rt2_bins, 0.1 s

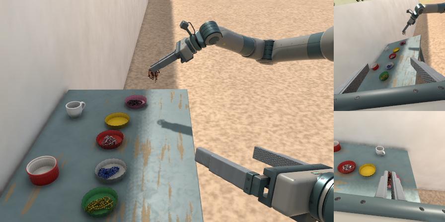R 728 -467 1008, 83 -4 -55, -5 -100 0, 10. L 558 230 1136, 52 -81 -27, -84 -43 -33, 128. Camera 671 634 1472, 1 -86 -52, -100 0 -1

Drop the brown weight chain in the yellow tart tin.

0 142 139 128 128 127 131 255 128 128 128 128 128 128 0
